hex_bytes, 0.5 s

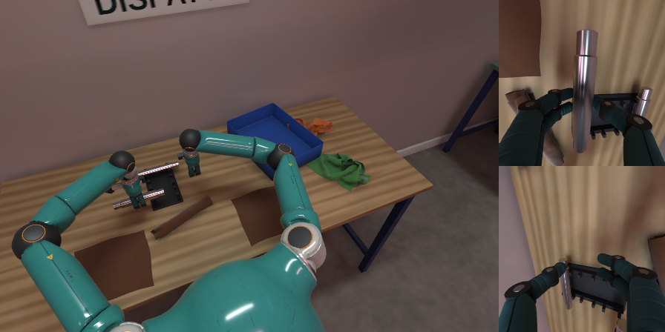R -219 855 825, -17 90 41, 35 44 -83, 45, tips 0 -32 145, 12 31 147, -12 31 146. L -391 884 679, -8 98 18, -39 -20 90, 23, tips 0 22 145, 12 -18 146, -12 -18 146. Base. Camera 977, 1 72 69, 100 -1 0

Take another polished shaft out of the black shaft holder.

66372589482780B7FEA34800800800800800800800800800A2155F79E8A17FB816EEF800800800800800800800800800800800800
